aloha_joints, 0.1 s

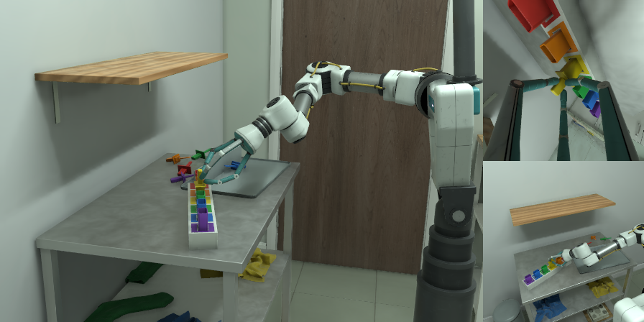R joints 101 27 -110 114 28 -48 -24, 693 134 112, 65 48 -59, -70 68 -22, 18, tips 0 -17 198, 8 5 197, -16 10 199. Torso joints 261. Base. Camera 292 1532 567, 20 -94 -27, -98 -21 1
[1.760, 0.479, -1.921, 1.986, 0.496, -0.830, -0.425, 0.10, 0.000, -0.017, 0.198, 0.008, 0.005, 0.197, -0.016, 0.010, 0.199, 0.261, 0.000, 0.000, 0.000]

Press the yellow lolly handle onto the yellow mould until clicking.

[1.732, 0.480, -1.927, 1.980, 0.469, -0.827, -0.418, 0.00, 0.000, -0.010, 0.196, 0.003, 0.002, 0.196, -0.003, 0.001, 0.195, 0.261, 0.000, 0.000, 0.000]
